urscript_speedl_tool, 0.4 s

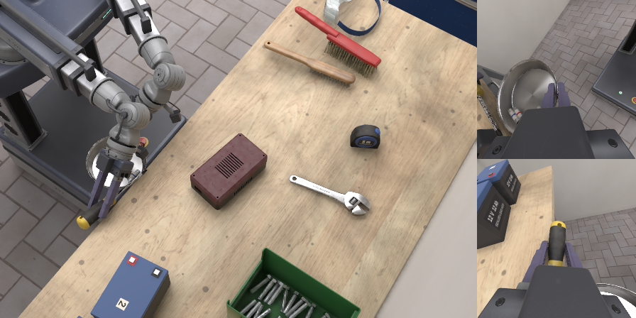R -293 1306 565, -36 58 -73, -73 31 61, 32. L -275 1341 777, -61 73 -31, -12 30 95, 6. Camera 1329, 3 88 47, 100 -3 0

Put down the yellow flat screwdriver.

speedl(in_tool([0.003, 0.016, -0.004, 0.00, 0.00, 0.00]), a=5) # right
rq_move(254) # right
speedl(in_tool([0.000, 0.000, 0.000, 0.00, 0.00, 0.00]), a=5) # left
rq_move(255) # left
